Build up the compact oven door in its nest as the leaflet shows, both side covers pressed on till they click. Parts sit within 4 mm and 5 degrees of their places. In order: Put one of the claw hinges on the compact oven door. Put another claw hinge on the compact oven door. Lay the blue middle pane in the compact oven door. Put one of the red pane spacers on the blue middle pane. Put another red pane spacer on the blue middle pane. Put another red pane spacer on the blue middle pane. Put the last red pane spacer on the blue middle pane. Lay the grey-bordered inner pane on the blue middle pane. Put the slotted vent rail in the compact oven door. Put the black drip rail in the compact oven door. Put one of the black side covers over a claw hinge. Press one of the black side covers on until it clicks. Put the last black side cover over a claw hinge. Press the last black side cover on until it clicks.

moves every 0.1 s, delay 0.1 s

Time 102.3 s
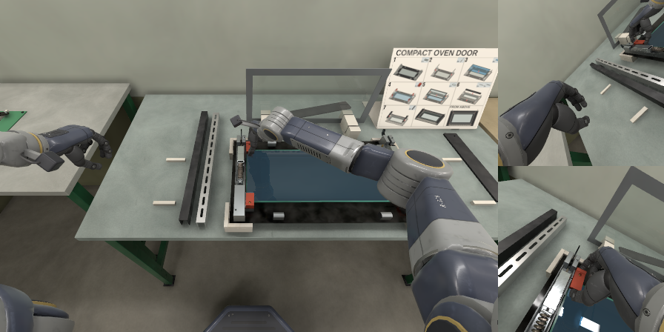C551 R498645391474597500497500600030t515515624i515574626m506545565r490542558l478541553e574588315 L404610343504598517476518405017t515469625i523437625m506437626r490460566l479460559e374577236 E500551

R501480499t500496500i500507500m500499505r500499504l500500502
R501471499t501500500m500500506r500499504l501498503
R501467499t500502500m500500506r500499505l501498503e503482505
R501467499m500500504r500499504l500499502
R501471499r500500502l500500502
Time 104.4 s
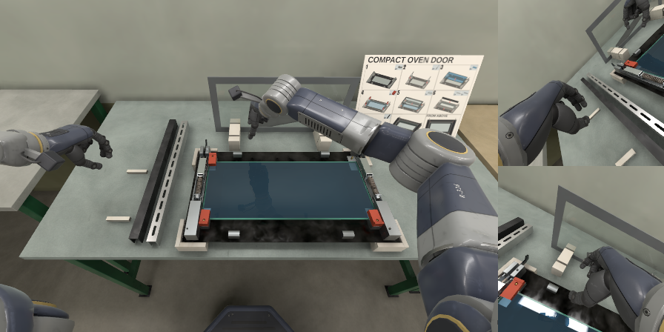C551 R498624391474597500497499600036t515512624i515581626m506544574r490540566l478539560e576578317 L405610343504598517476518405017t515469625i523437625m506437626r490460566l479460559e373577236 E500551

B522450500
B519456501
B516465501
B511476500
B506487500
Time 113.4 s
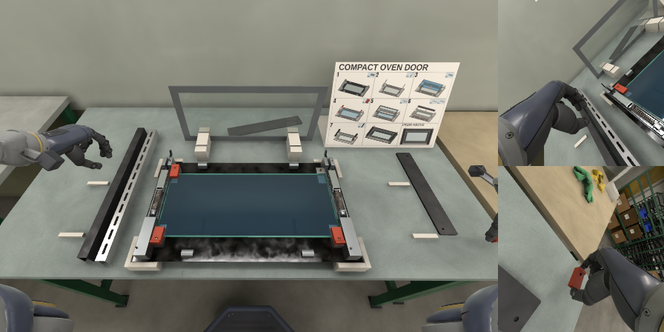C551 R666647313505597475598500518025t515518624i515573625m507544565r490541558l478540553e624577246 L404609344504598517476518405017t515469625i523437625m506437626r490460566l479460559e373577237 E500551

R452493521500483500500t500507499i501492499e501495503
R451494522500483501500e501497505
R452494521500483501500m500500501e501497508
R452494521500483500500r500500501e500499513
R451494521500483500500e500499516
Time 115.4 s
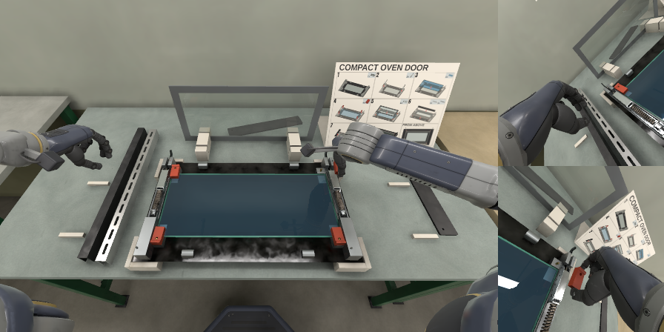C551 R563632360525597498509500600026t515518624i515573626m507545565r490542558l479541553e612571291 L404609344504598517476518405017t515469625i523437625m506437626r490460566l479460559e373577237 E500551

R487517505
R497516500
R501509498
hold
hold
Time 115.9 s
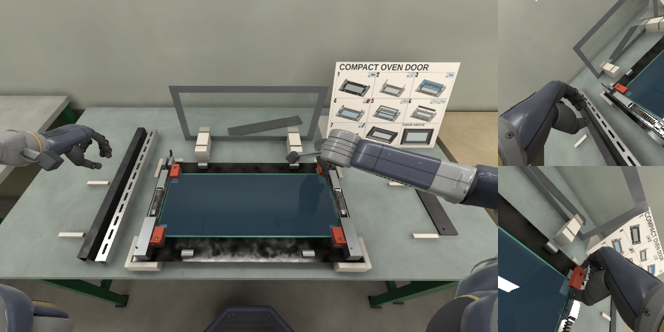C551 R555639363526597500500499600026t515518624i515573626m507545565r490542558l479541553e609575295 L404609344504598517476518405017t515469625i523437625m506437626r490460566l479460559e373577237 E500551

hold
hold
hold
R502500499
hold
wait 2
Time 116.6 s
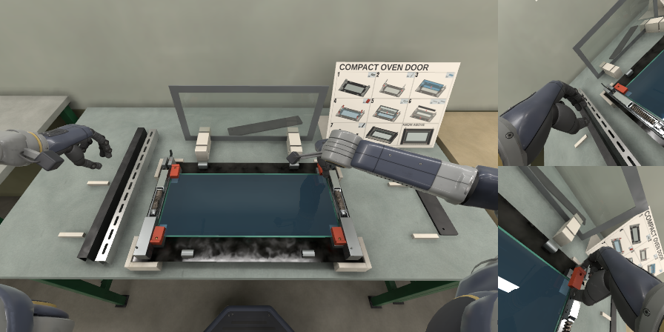C551 R556640363525597501500499600026t515518624i515573626m507545565r490542558l479541553e609576294 L404609344504598517476518405017t515469625i523437625m506437626r490460566l479460559e373577237 E500551

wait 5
R501500500500499500500
R502501501
R502502501
R501504500
R501505499
R501505499
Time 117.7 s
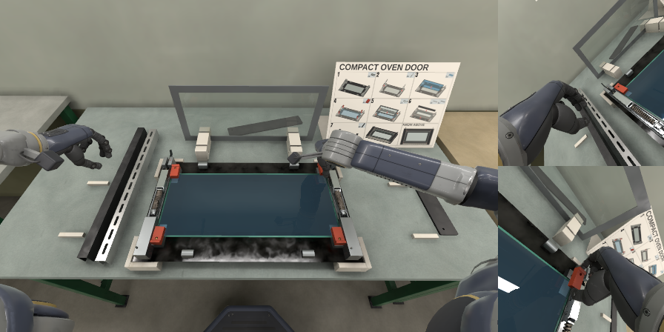C551 R556641364525597501499500600026t515518624i515573626m507545565r490542558l479541553e609576294 L404609344504598517476518405017t515469625i523437625m506437626r490460566l479460559e373577237 E500551

R500505499
R500505499
R500505499
R500505499
R500504499e498500502
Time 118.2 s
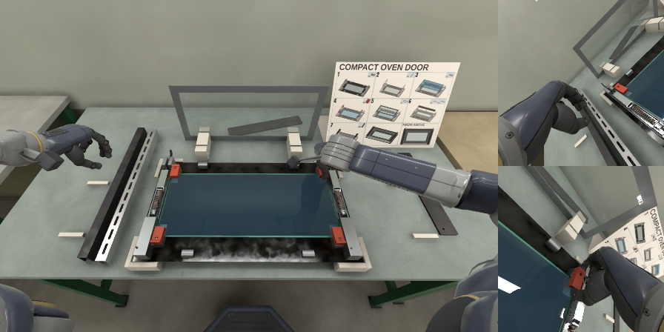C551 R556644364525597501499499600026t515518624i515573626m507545565r490542558l479541553e608578294 L404609344504598517476518405017t515469625i523437625m506437626r490460566l479460559e373577237 E500551

R500502499e498497503
Re499498502
Rt501508499
hold
R501500499500500500500t501505499i501495499
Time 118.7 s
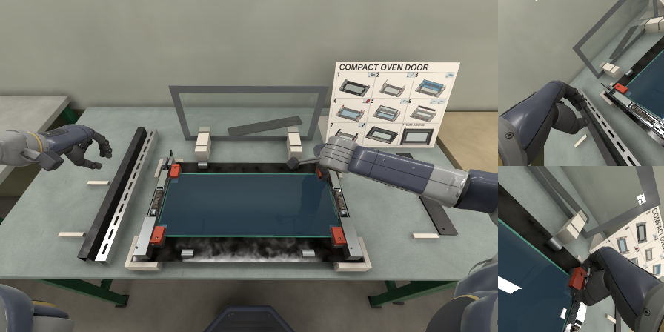C551 R556645364526597500499500600026t514518624i515574626m507545565r490542558l479541553e608578294 L404609344504598517476518405017t515469625i523437625m506437626r490460566l479460559e373577237 E500551

Rt500501500i500499500
R500499499t500499500i500501500
Rt500497500i500502500
R500495499t500496500i500504500
R500487499t500494500i500507500m500500501r500499501l500499501
R501478499t500497500m500499505r500500503l500500502
R501470499t501498500m500500506r500501504l500500503
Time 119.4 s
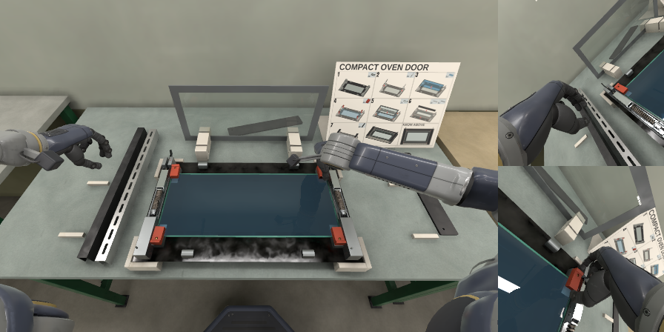C551 R556641364526597500500500600035t514513624i515580626m507545566r490542559l478541553e608576294 L404609344504598517476518405017t515469625i523437625m506437626r490460566l479460559e373577237 E500551

R501468499t501500500m500500506r500500504l501499504e501483502
R500475499m500499504r500500502l501498503e501484502
R500484499m500499503r500500502l500499503
R500492500r500500502
R501497500
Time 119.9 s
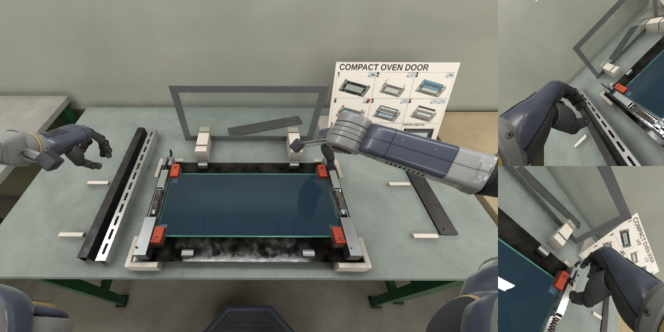C551 R556629364526597501499500600035t515512624i514582626m507543573r490542564l478539558e610569295 L404609344504598517476518405017t515469625i523437625m506437626r490460566l479460559e373577237 E500551

Rr500499501l501499501
hold
Ri501500500m500500501
Rt500496501i502505501m499500509
Rt500487501i504514500m498507527
Rt500480500i505519499m499533545r500499501
Rt501481498i506518498m499557540
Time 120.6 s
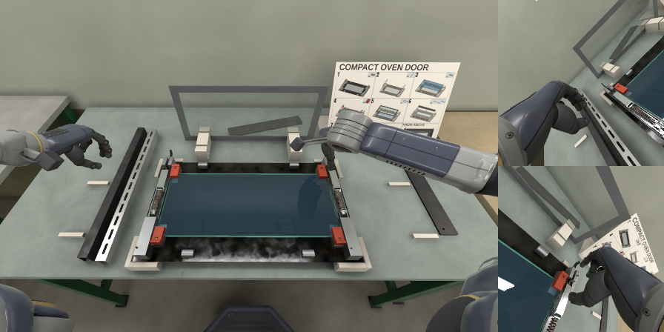C551 R556628364526597500500500600044t515507625i517588626m506544586r490541565l479539560e610569295 L404609344504598517476518405017t515469625i523437625m506437626r490460566l479460559e373577237 E500551

Ri505511499
Rm502532504
Rm502513500
hold
hold
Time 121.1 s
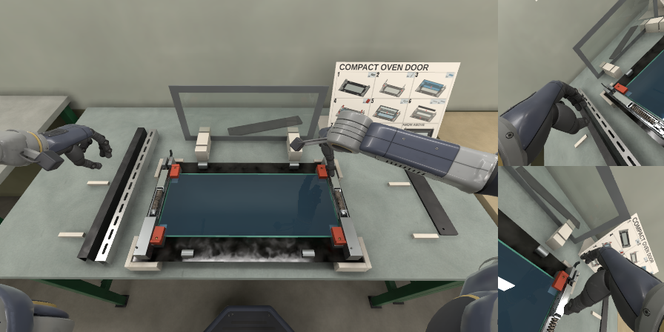C551 R556629364526597500500500600096t516488623i523605625m506605626r490540566l479539560e610569295 L404609344504598517476518405017t515469625i523437625m506437626r490460566l479460559e373577237 E500551

hold
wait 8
R500492499t499513501i500491500m500492499 L507497506500499500500t500504500i500496500m500496500
R500484500t499517501i500488500m500488499 L515495514499498500500
R497477505t500515501i500488500m500489500 L523492523498498501500
R493473511500500502500t500512500i501488500m500488500 L530490530498497501500
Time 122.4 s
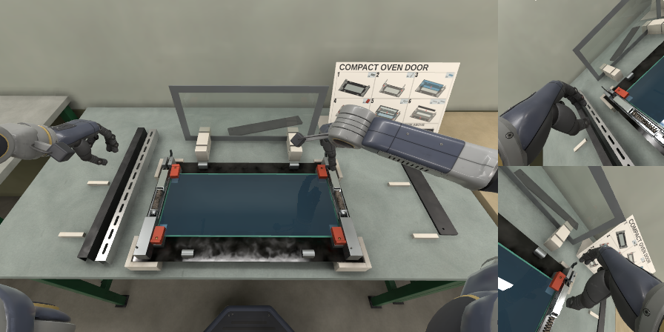C551 R556624365526597500500500600078t515502624i523594625m507597625r490540566l479539560e610568295 L409608348504599516477516404024t515473625i523434625m506434626r490460566l479460559e373575241 E500551

R489473519500500503500t500513500i501487500m500488500e489487514 L535489535498496500500t500501500m500499500e502478554
R484475526500500504500t500513500i500488500m500488500e485488519 L538488537497496500500e508479559
R481476530500500505500t500511500i500488500m500488500e480492521 L538487538497496501500e514481560
R480478532500500506500t500509500i500488500m500488500e477493522 L538487538498495501500e520482559
R479478533500500506500t500508500i500493500m500488500e487496511 L538487537498495500500e525483555
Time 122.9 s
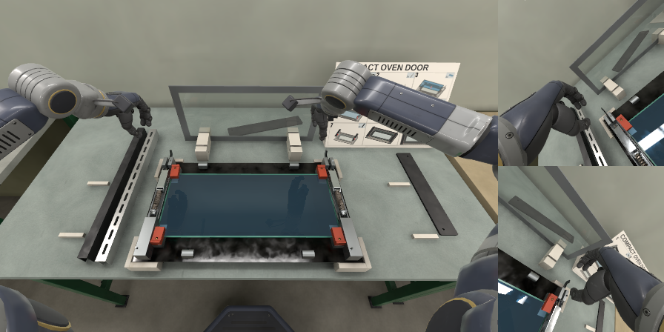C551 R546610379518598500500500600039t515521625i524573625m507576625r490540566l479539560e600561304 L430602370502599510485510402026t515474625i523433625m506433626r490460566l479460559e377563277 E500551

R480478533501500505500t500502500i500495500m500495500e473495521 L538487537497496500500e529485551
R479478532500500505500t500503500i500497500m500495500e471494521 L538487537498496501500e535485549
R479478532500500505500m500499500e470494519 L538487537498496501500
R480478533501500505500t501508498i499496499m500496499r500500498l500501498e469494517 L538487537498496500500
R480480532501500505500t500503500i500499500m500499500r500500499l500501500 L538488537498496500500
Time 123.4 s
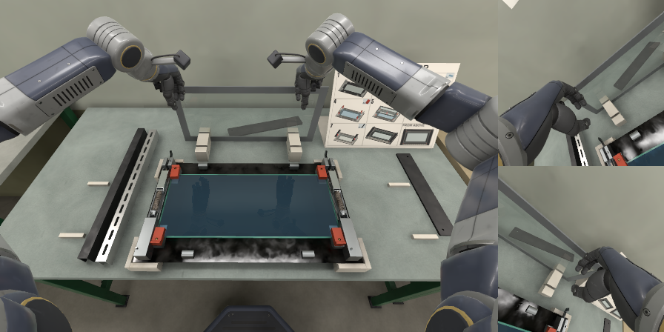C551 R535600396509600499500501600028t515526625i524567625m506569625r490540566l479539560e588559313 L448596389501600505492505400026t515474625i523433625m506433626r490460566l479460559e392557298 E500551

R481483529501500505500t500499500i500501500m500499500r500500501 L537489537497496501500
R483487526501500504500r500500501l500500501 L536489537498496501500
R489499519501500503500t500498500i500501500 L532498531499496500500
R493509512501500502500 L524508522499497500500
R497514505 L512516511
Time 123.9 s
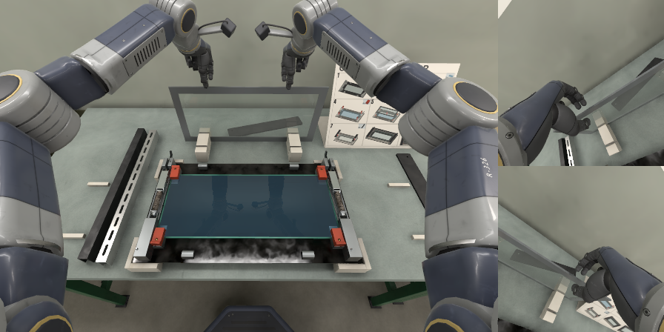C551 R526595410501600499499501600026t515526624i524567625m507568625r490540566l478539560e571557319 L466593409501600500500500400026t515474625i523433625m506433626r490460566l479460559e420553316 E500551

R498515500 L503519503
R499514498500500500500 L498519499
R500511498 L499516498
R501507498 L499508498
L500502498
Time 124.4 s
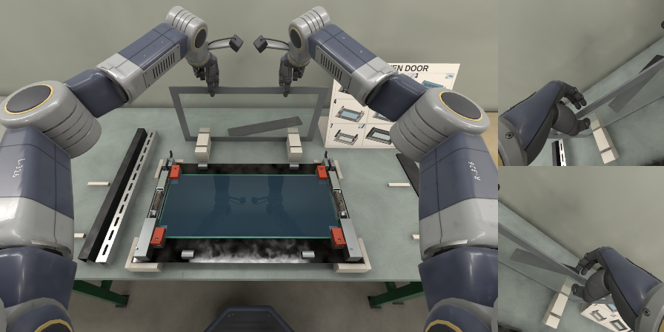C551 R525602411501600500499500600026t515526624i524567625m507568625r490540566l478539560e570561320 L468602411500600500501500400026t515474625i523433625m506432626r490460566l479460559e425558318 E500551

hold
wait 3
R499499498
L499499498
hold
hold
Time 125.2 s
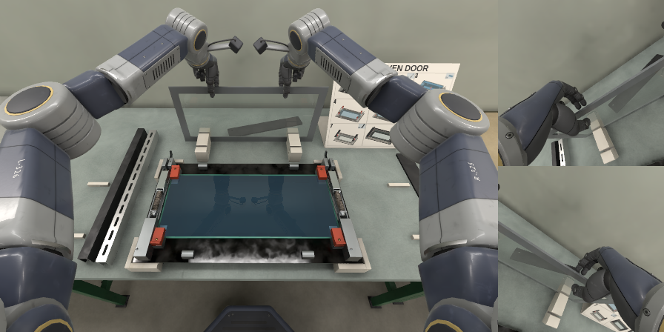C551 R525603411501600500499500600026t515526624i524567625m507568625r490540566l478539560e570562320 L468602411500600500500500400026t515474625i523433625m506432626r490460566l479460559e424559318 E500551

hold
R500499499t500504500i500496500m500495500 Lt500494500i500504500m500506500
hold
Rt500504500i500496500m500495500 Lt500494500i500504500m500506500
Rt500504500i500496500m500495500 Lt500495500i500505500m500506500
R500499498i500496500m500495500 Lt500495500m500506500
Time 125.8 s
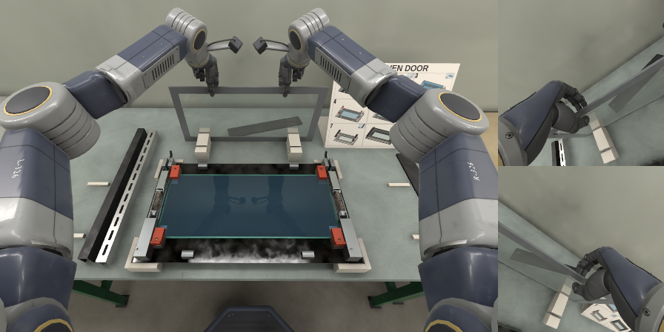C551 R525603411501600500499500600016t515531624i524563625m506561625r490540566l478539560e570562320 L468602411500600500500500400013t515467625i523438625m506440626r490460566l479460559e424559318 E500551

Rt500504500i500496500m500495500 Lt500495500i500505500m500506500
Rt500504500i500495500m500495500 Lt500495500i500505500m500506500
Rt500504500i500495500m500495500 Lt500495500i500505500m500506499
Rt500504500i500495500m500495500 Lt500499500i500505500m500502499
Rt500504500i500495500m500495500 Li500505500
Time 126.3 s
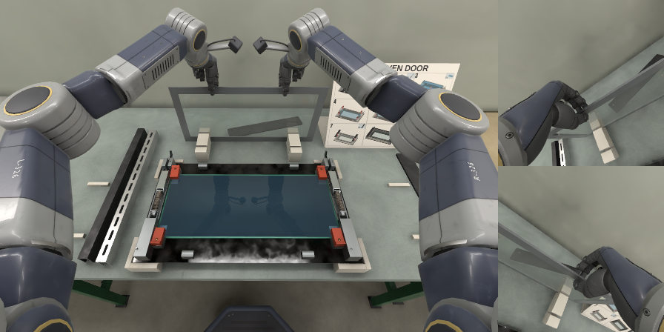C551 R525603411501600500499500600004t515536624i524556625m507554625r490540566l478539560e570562320 L468602411500600500500500400002t515462625i524445625m507446626r490460566l479460559e424559318 E500551

Rt499500500i500495500m500500499 Lt501489497i499503499m499505498r500500499
Rt501512496i499495498m499494497r500500499l501500499 Lt502476491i498508496m499512495r500500497l500500498
Rt503525489i497490495m498489493r500500497l501500497 Lt504465483i497513493m498516491
Rt504533483i496486492m498484491 Lt505464481i497515492m498518489r500500497l501500497
Rr500500497l501500497 Lt505464481r500500497
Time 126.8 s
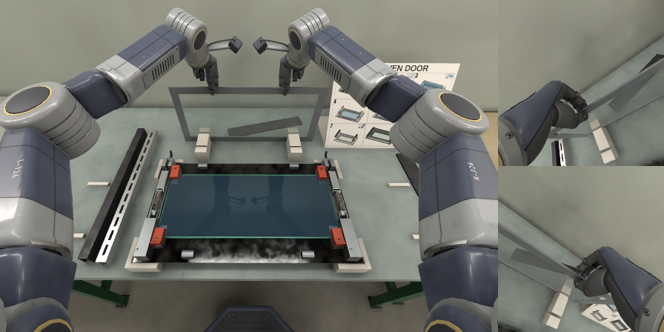C551 R525603411501600500499500600000t515539624i523553625m505553625r490540564l479539557e570562320 L468602411500600500501500400000t516460625i525447625m508447626r490460563l479460557e424559318 E500551

Ri496485493m499483491r500500497l500500498 Li495515493l501499498
Rl500500498 Lr500500497l500500498
Rr500500497l500500498 Ll500500498
Lr500499497l500500498
R501495498i502485493r500501497l500501498 L500495499
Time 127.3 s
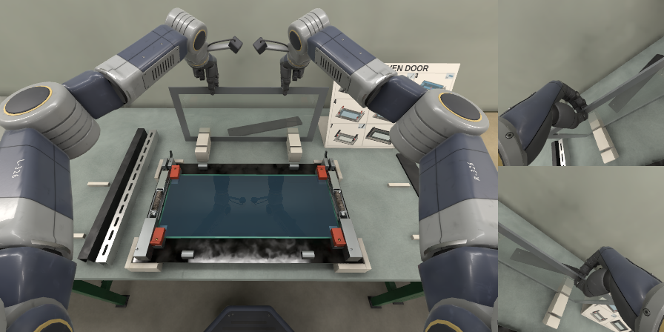C551 R525603411501600500499500600000t515539624i518552624m507552625r490540560l479539554e570562320 L468602411500600500500500400000t515460625i524447625m507447626r490460560l479460554e424559318 E500551

R501487498 L500488499r500499498l500499498
R500476498e495486500 L500476498
R499465497t503531484i499486493m497483490r500501498l500501498 L500465497r500499498l500499498e508481500
R500457494 L500459495
R500453492 L500453493
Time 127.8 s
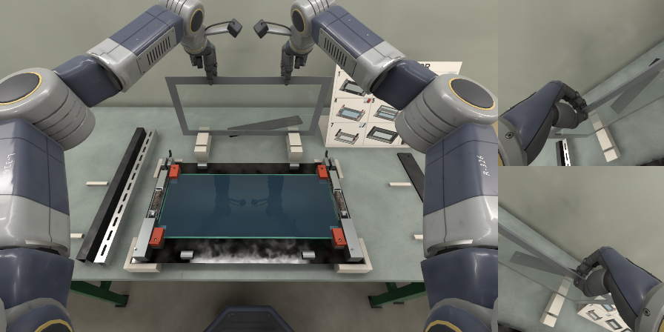C551 R525589410501600500499500600000t516539624i523552625m507552625r490542557l478541551e569554319 L468589410500600500500500400000t515460625i523447625m507447626r490458556l478459551e425551317 E500551

R499463481i497487494r499501499 L500462481m498518489r499499499
R499481463e526493490 L500480463
R500494450e536497487 L500494450
R500498445e535500485 L500497445e466495484
R500498445e530501486 L500498444e471493483
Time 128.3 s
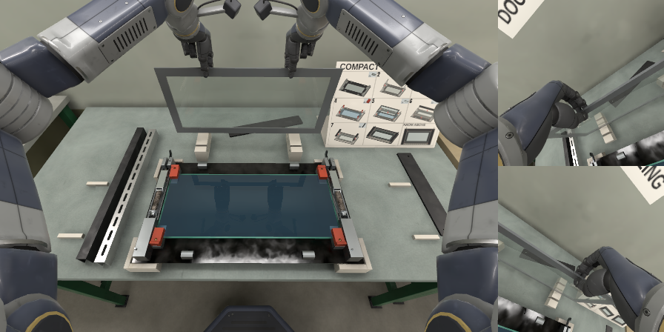C551 R525580394501600500499500600000t516539624i522552625m507552625r490542556l478541551e579549315 L468580394500600501500501400000t515460625i523447625m506447626r490457556l478459551e415546312 E500551

R500499446e526500486 L500498445e474494483
R500500447e523500486 L500499447499500500500e478496484
R500499447e520499486 L500499447e481504487
R500499447e518499487 L500499447e483511490
R500499447e515498488 L499499446e485509490
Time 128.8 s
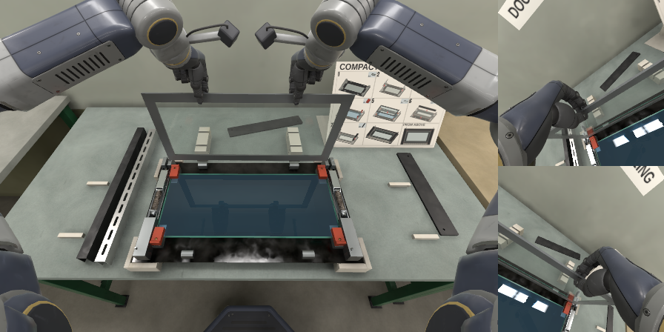C551 R525581363501600500499500600000t516539624i522552625m507552625r490542556l478541551e596549306 L468581363500600501500501400000t515460625i523447625m506447626r490457556l478459551e398545302 E500551

R499499447t502531484m498483489r500501500e513498488 L499499446e486507491
R499499447e511497489 L500499446e489507493
R500498447e509497490 L500499447e492507496
R500499447e506503495 L500499447e495505497
R500499448 L499499448e497505498
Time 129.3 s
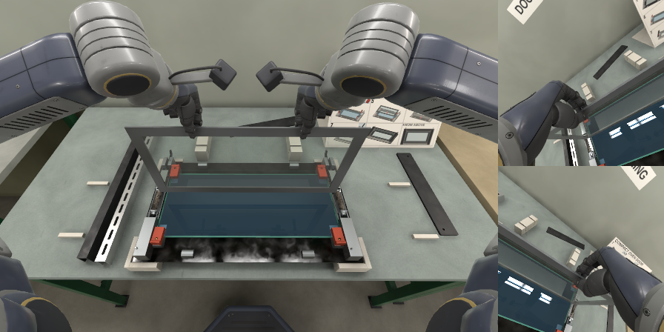C551 R526582338501600501499499600000t515539624i522552625m506552625r490543556l478541551e602547301 L468581337500600501500501400000t515460625i523447625m506447626r490457556l478459551e393548298 E500551

R500499449 L499499449
R500498454e496503505 L499499454e503502504
R500499461e494503507 L499498461e506501506
R500500471e495498505 L500499471
R500500481 L500500481
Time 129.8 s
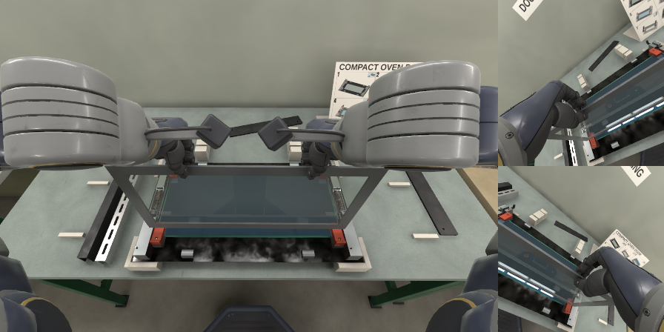C551 R526582313500600500499500600000t515539624i522552625m506552625r490543556l478541551e601547302 L469582313500600501500501400000t515460625i523447625m506447626r490457556l478459551e394548299 E500551

R500500489t501531484 L499501489
L499499495
hold
hold
hold
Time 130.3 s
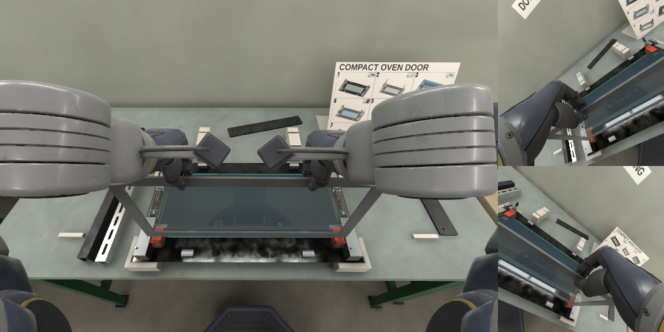C551 R526583310501600500499500600000t515539624i522552625m506552625r490543556l478541551e600547303 L469583310500600500500500400000t515460625i523447625m506447626r490457556l478459551e394548299 E500551

R501501501 L500502501e497501498
R500505502 L500507503e495501496
R500507502e503501498 L500508503e495503496
R500507501e504498496 L500507501e495504498
R500504503498501500500e504500497 L500504503498500500500e496501497
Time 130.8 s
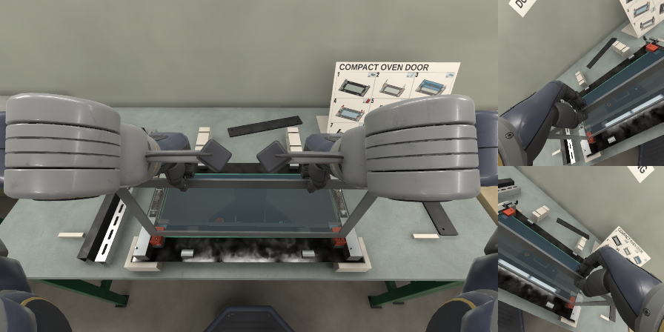C551 R526586311501600500499500600000t515539624i522552625m506552625r490543556l478541551e600547302 L469586311500600500500500400000t515460625i523447625m506447626r490457556l478459551e393548298 E500551

R500502507495501500500e504504497 L499501507495500500500e495500496
R500501516491500500500e506503495 L500501516491499499500e495503496
R500501525488500500500e505504496 L500502525488499499500e497503498
R501505534485501500500t500531484i499488494e503499497 L500504534485500500500e500500501
R501508540484501501500e498499502 L500508540484500500500e505501506
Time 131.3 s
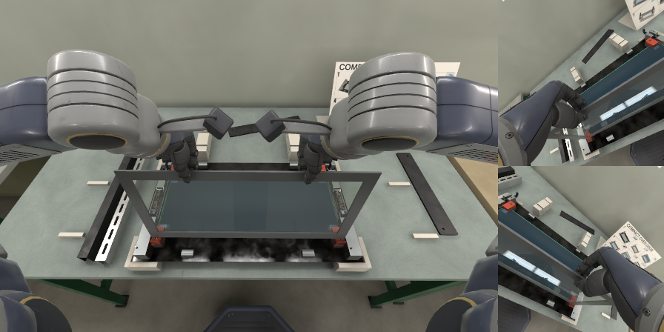C551 R525589321502598482499518598000t515539624i523552625m506552625r490543556l478541551e602547301 L468589321500598482500482402000t515460625i523447625m506447626r490457556l478459551e391549297 E500551

R501512541485500501500e493507508 L500512541485500500500e509507512
R500516540486500501500i497490496m499482489e489513513 L500516539487499500500e512511515
R500519537488500500500e487514514 L499519537489499500500e512513515
R501522534491500500500e486515514 L499522534490500500500t504465482i496516492m498519489e514515515
R501525532492500500500e486516514 L499525532491500500500e515516514
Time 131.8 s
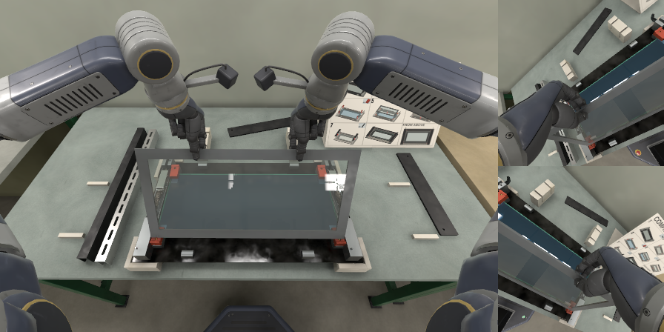C551 R525597339501592460499540592000t515540623i524553625m506552626r490543556l478541551e598551305 L468597339501592460500460408000t515459624i523446625m506447626r490457556l478459551e396552302 E500551

R501528530492500500500t500529485i497488495m499481488e484517514 L499528530492500500500e516517514
R501530528492500500500e483518513 L499531528493500500500e517516514
R501533526492501500500e482518513 L499533526493500500500e518516512
R501535523492501500500e481518512 L498535523492499500500e519518512
R501535520492500500500 L498536520492499500500t504467482i502519491m498521487
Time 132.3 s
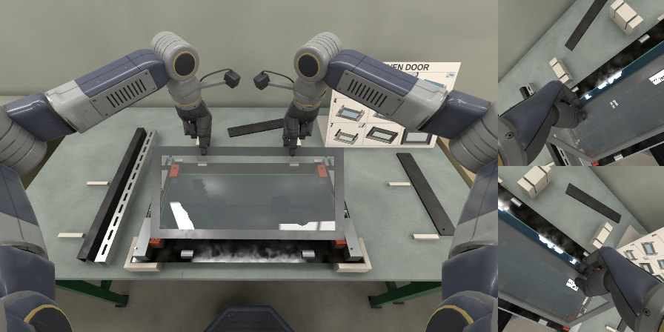C551 R525612354501584446499554584000t515541623i525554625m505553626r490543556l478541551e590559312 L468612354501584446500446416000t514458624i518445625m507446627r490457556l478459551e405560309 E500551

R501536517493500500500t500527486i496486493m499480486 L498536516493500501500
R500535513494500500500 L498535513494500501500
R500528509495500499500 L498529509495500501500t504469484
R500520505497500499500 L499520505497500501500
R501510501499500500500t500525488i495484493m498478486 L499511501t503470485i500522490m499523486
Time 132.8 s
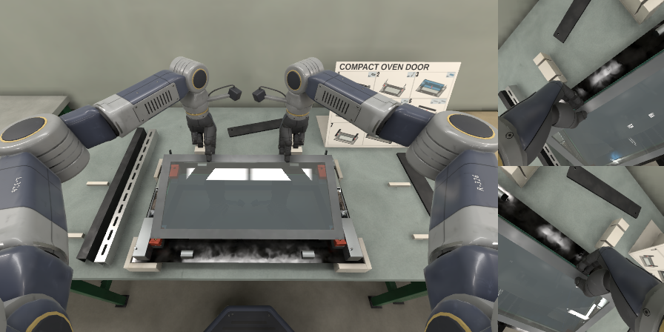C551 R525629362501576434500566576000t515542622i525556625m506554626r490543556l478541551e578570317 L468629362501576435500435424000t514457624i519443626m506445627r490457556l478459551e416571314 E500551

R501503499
hold
Rt501525488i496482492m498478485 L499500498501500500500i497521490m498523485
hold
R501501499 L500501498
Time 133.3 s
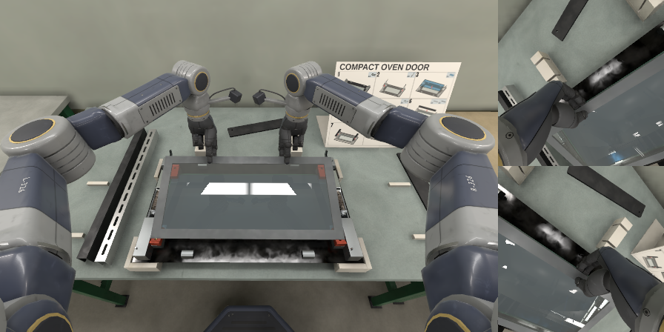C551 R525630362501575434500566575000t515542622i525556625m506554626r490543556l478541551e578570317 L468630362501575434500434425000t516457624i523443626m507445627r490457556l478459551e417571315 E500551

R500505499 L500506498501500500500
R500511499500499500500 L501511498500500500500
R501515500499499500500 L501516498499500499500
R501516501499500500500 L501517499499500499500t500471485i496521491m497524485
R500515501499500500500 L501516499499500500500i496520491
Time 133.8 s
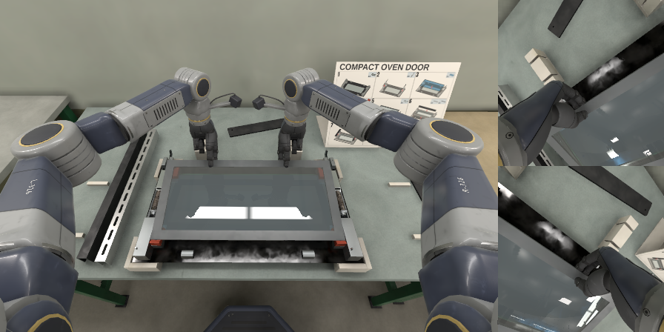C551 R525636363502573432500568573000t515542623i526556626m506554626r490543556l478541551e576573317 L468635362502573432501432427000t516457624i524442626m507445627r490457556l478459551e418574315 E500551

R501513500499499501500 L501515499499500500500i496522490
R501511500500499501500 L500513499t501472486i498525489m497524484
R500509500501500501500 L500511499500501500500i496522491m497525484
R500508500501500500500t502525488i494481492m498477484 L501510498500501500500i494520492m497524484
R501508500501500500500 L500509499500500500500i497525489
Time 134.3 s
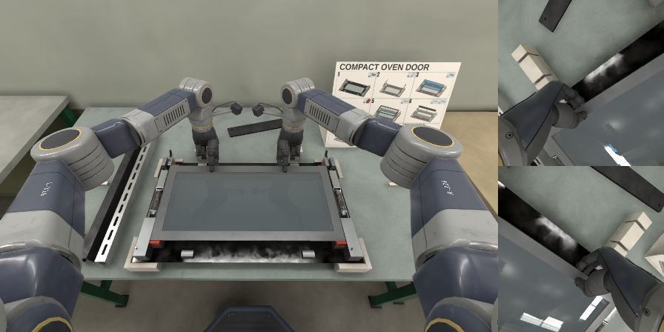C551 R525643363502570428500572570000t515542623i526558626m506555627r490543556l478541551e572577318 L468642363502570429501429430000t514457624i521440627m507444628r490457556l478459551e422577316 E500551

hold
Ri493479490
Li494523490
Ri493480491
R500503498t501520492i493486495m498482489 L501505497t500478490i494518493m498519488
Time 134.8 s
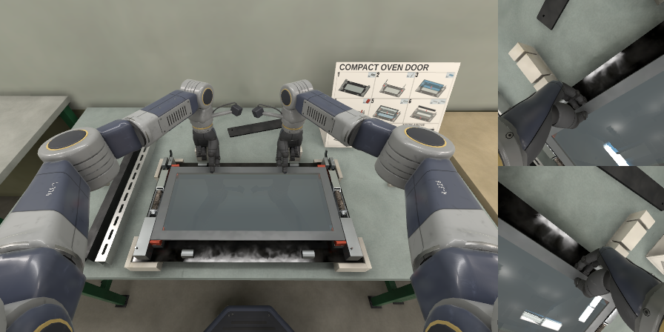C551 R526644364502569427500573569000t516540623i529557626m506554626r490543556l478541551e570578319 L468643363502569428502428431000t516458624i529441626m507445628r490457556l478459551e424578317 E500551

Rt500507498i497496499m499494497 Lt499491497i494506498m499506497
R500502498t500500499i499501500m500501500 L501503496t500499500i498499500m500498500
Rt500498500i501502500m499503500 Lt501501500i499497500m501497500
Rt500497500i501503499m500504499 Lt500503500i499497500m500497500
Rt500497500i500504499m500504499 Lt500504500i499497500m500496500
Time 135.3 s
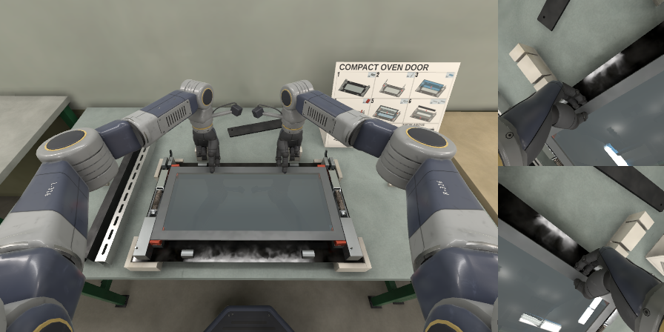C551 R526644364502570429500571570005t515537623i528559626m506556627r490543556l478541551e570578319 L468643364502570429501429430005t515460624i526438627m507442628r490457556l478459551e424578316 E500551

Rt500493501i498505499m500507499r500498503l500500503 Lt500509500i499495499m500492498r500500503l500500503
Rt500492502i497503500r500498506l500499503 Lt500511501i499499499m500495498r500501504l500501503
Rt499491502i497501500m500503500r500499504l501498506 Lt501510500i499501499m500498498r500502507l501502506
Rt499494501i498499500r500500502 Lt501507500r500500504l501501503
Rt500497501i498499500r500500502l500500503 Lt501500500r500500504l500500503
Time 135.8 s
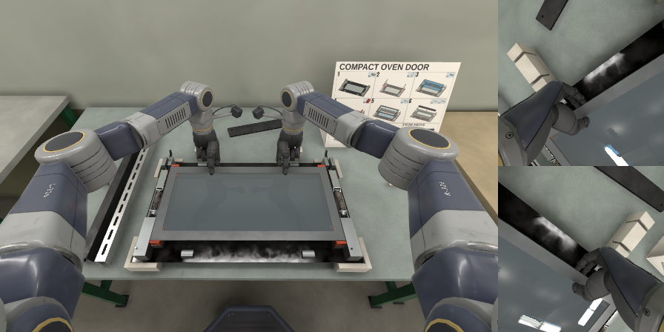C551 R526644363502570429499571570021t515528624i525564625m506563626r490541561l478540556e571578318 L468644363502570429501429430021t515472624i524436626m507436626r490459561l478460556e423579316 E500551

R500499499t500503500l500500502 L500499500t500497501m500501500l500500502
R500497503502500500500t500505500r500500502 L500498504502500500500t500496500r500500502
R499495508504500500500r500500502 L500496509505501500500i500501500r500500502
R499493510506500500500r500500502l501500501 L500494511507501500500l501500501
R500491510508500500500r500500502 L500491510508500500500r500501501
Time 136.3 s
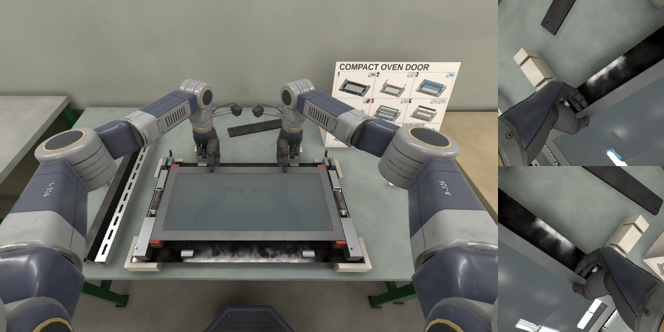C551 R525643366502573432499568573018t515531625i524563625m506563626r490541564l478539559e571577318 L468644366501574432500432426017t516469624i524437626m507437626r490459565l478460558e423578316 E500551

R501485507511501500500 L499485507510500500500e489490498
R500479503513500500500r500499501 L500478504513500500500l500501501e482487496
R500474499515500500500r500499501e525485493 L500473498515500500500e475486491
R500471494517500500500e528483490 L500471493517500500500
R500470488518500500500 L500471488517500499500
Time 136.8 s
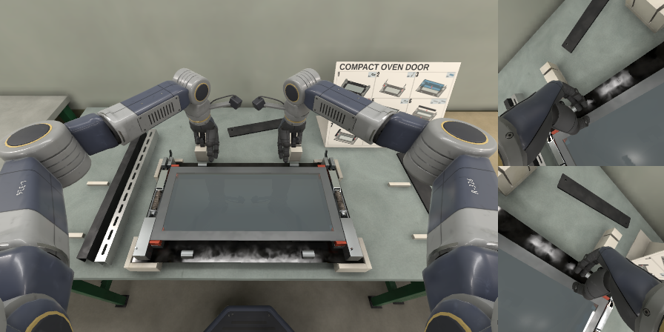C551 R525632369502589454500546589017t515531625i524563625m506563626r490540566l479539559e583570315 L468632369501589454500454411017t516469624i524437626m507437626r490460566l478461560e411571312 E500551

R500471485517500501500 L500471485517500499500
R500474485515500501500 L500473485516500500500
R500477487513500500500 L500477486513500500500
R500483490510500500500 L500483490510500500500
R500489493506500500500e506492496 L500489493506500500500
